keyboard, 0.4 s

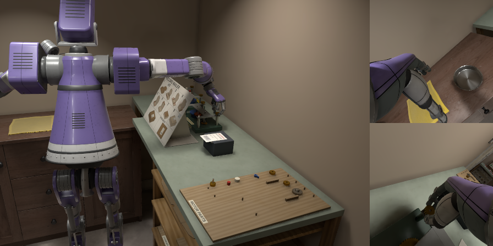R 211 616 1611, 0 100 1, 77 1 -64, 18, tips 14 30 124, 23 64 125, 6 64 124, -11 42 56. L -672 480 1653, 0 100 0, 18 0 -98, 96, tips 15 12 123, 21 -106 124, 4 -106 125, -13 -107 122. Base. Camera 725, 2 39 92, 100 -4 0

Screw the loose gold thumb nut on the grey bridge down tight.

R> q5 z3 thumb -3 -16 5 index 1 9 2 middle -1 7 3
